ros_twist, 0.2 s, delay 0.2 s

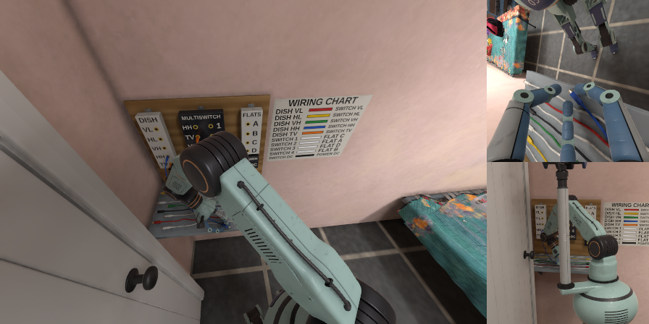R 367 115 883, -46 -50 -74, 50 54 -68, 25, tips 0 -20 147, 18 10 147, -18 10 146. Base. Head -25 43. Camera 46 175 1544, 66 -31 -69, -42 -91 0

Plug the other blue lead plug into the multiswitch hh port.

twist: {linear: {x: 0.002, y: -0.004, z: -0.005}, angular: {x: 0.00, y: 0.00, z: -0.02}}
gripper: {position: 0.021}
thumb: {thumb_x: 0.000, thumb_y: 0.016, thumb_z: -0.002}
index: {index_x: -0.018, index_y: -0.010, index_z: -0.005}
middle: {middle_x: 0.013, middle_y: -0.010, middle_z: -0.002}
cmd_vel: {linear: {x: 0.000, y: 0.000}, angular: {z: 0.00}}
head: {pan: 0.00, tilt: 0.00}
